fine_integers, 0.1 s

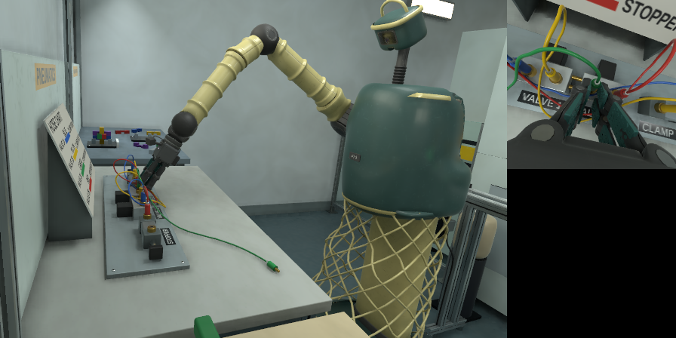R 950 -153 93, 52 -1 -85, -2 -100 0, 14. Camera 1125 1015 448, -43 -87 -24, -90 42 10
95047,-15315,9251,30168,-361,8517,1355

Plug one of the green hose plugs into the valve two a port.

95069,-15334,8519,30181,-364,8471,0
